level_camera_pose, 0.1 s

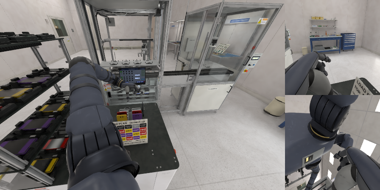R 226 289 -113, -64 15 75, -52 -80 -29, 70, tips 15 -12 123, 15 101 125, 6 43 74, -10 40 66, -21 39 60. L -48 387 539, 40 68 -61, -91 38 -17, 72, tips 15 12 123, 15 -106 123, 6 -44 74, -10 -41 66, -22 -39 59. Base. Head 57 34. Camera 681, 0 57 82, 100 0 0
R556572222436515575448420471070t500500500i500500500m500500500r500500500l500500500 L488597385540568439409538483072t500500500i500500500m500500500r500500500l500500500 B500500500 E500500

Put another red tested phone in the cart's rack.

Rt500500501i500504498 L478600388528574439404522483072m500499499
